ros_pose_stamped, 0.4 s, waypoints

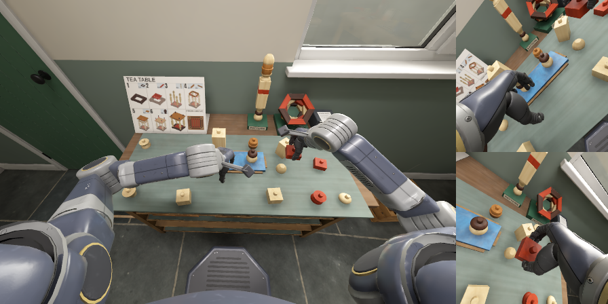R 483 -240 182, 0 -1 -100, 98 -18 0, 46, tips 15 16 124, 24 77 125, 7 77 125, -10 42 56, -22 41 51. L 406 17 151, -1 -1 -100, -96 27 1, 66, tips 15 -6 124, 24 -87 125, 6 -87 125, -10 -40 66, -22 -39 60. Base. Camera 109 1 636, 62 2 -78, 3 -100 0
right_pose: {position: {x: 0.4826, y: -0.2400, z: 0.1818}, orientation: {x: 0.767, y: 0.642, z: -0.002, w: 0.003}}
right_gripper: {position: 0.0463}
right_thumb: {thumb_x: 0.0147, thumb_y: 0.0156, thumb_z: 0.1244}
right_index: {index_x: 0.0238, index_y: 0.0766, index_z: 0.1252}
right_middle: {middle_x: 0.0066, middle_y: 0.0771, middle_z: 0.1250}
right_ring: {ring_x: -0.0103, ring_y: 0.0419, ring_z: 0.0561}
right_little: {little_x: -0.0217, little_y: 0.0413, little_z: 0.0510}
left_pose: {position: {x: 0.4064, y: 0.0167, z: 0.1511}, orientation: {x: 0.605, y: -0.796, z: 0.001, w: 0.007}}
left_gripper: {position: 0.0660}
left_thumb: {thumb_x: 0.0150, thumb_y: -0.0061, thumb_z: 0.1244}
left_index: {index_x: 0.0239, index_y: -0.0871, index_z: 0.1253}
left_middle: {middle_x: 0.0060, middle_y: -0.0871, middle_z: 0.1251}
left_ring: {ring_x: -0.0102, ring_y: -0.0400, ring_z: 0.0663}
left_little: {little_x: -0.0217, little_y: -0.0387, little_z: 0.0597}
base: {forward: 0.0000, left: 0.0000, turn_left: 0.000}

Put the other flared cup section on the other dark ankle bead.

right_pose: {position: {x: 0.5105, y: -0.1051, z: 0.2403}, orientation: {x: 0.735, y: 0.678, z: 0.001, w: 0.002}}
right_gripper: {position: 0.0315}
right_thumb: {thumb_x: 0.0165, thumb_y: 0.0422, thumb_z: 0.1184}
right_index: {index_x: 0.0225, index_y: 0.0623, index_z: 0.1224}
right_middle: {middle_x: 0.0061, middle_y: 0.0644, middle_z: 0.1213}
right_ring: {ring_x: -0.0105, ring_y: 0.0421, ring_z: 0.0559}
right_little: {little_x: -0.0213, little_y: 0.0413, little_z: 0.0508}
left_pose: {position: {x: 0.3722, y: 0.1643, z: 0.1363}, orientation: {x: 0.688, y: -0.726, z: 0.000, w: 0.003}}
left_gripper: {position: 0.0657}
left_thumb: {thumb_x: 0.0154, thumb_y: -0.0063, thumb_z: 0.1244}
left_index: {index_x: 0.0239, index_y: -0.0873, index_z: 0.1253}
left_middle: {middle_x: 0.0058, middle_y: -0.0874, middle_z: 0.1251}
left_ring: {ring_x: -0.0103, ring_y: -0.0402, ring_z: 0.0656}
left_little: {little_x: -0.0214, little_y: -0.0386, little_z: 0.0597}
base: {forward: -0.0001, left: 0.0000, turn_left: 0.000}
